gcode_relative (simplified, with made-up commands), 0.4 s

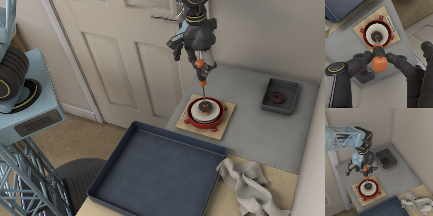R 628 -213 248, 1 0 -100, -8 100 0, 25, tips 0 -25 175, 30 95 176, 0 24 177, -30 95 176. Base. Camera 276 -908 936, 19 65 -74, 90 -42 -14

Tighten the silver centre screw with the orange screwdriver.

G91 G1 X5.9 Y1.8 Z0.0 A0.0 B-0.3 C-37.7 S10.2
